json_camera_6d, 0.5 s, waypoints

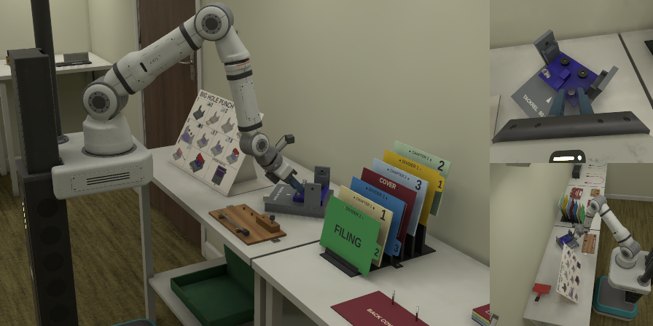R 164 74 2047, 61 58 54, 45 30 -84, 23. Base. Camera 850, 0 -94 -34
{"arm": {"position": [0.164, 0.074, 2.047], "rotation": [0.652, -0.754, 0.078, 0.451, 0.302, -0.840], "gripper": 0.023}, "base": [0.000, 0.000, 0.000]}

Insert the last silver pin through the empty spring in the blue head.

{"arm": {"position": [0.142, 0.052, 1.997], "rotation": [0.630, -0.775, 0.051, 0.414, 0.280, -0.866], "gripper": 0.023}, "base": [0.000, 0.000, 0.000]}
